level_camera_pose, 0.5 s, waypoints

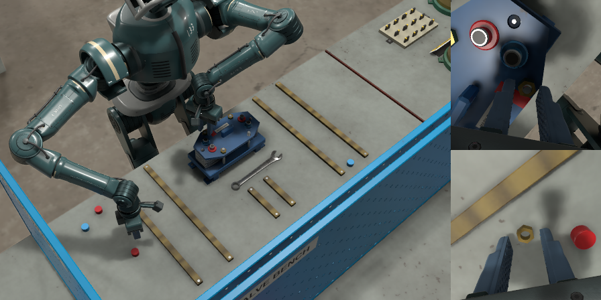R -286 1517 842, 0 100 0, 29 0 -96, 31. L -71 1407 1160, 1 100 0, -87 0 49, 25. Base. Camera 2364, 0 80 61, 100 0 0
R429879460500600500529500404031 L482852540501600500413500549025 B500500500

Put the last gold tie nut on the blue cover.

R429881460 L483853540500600500416500445025
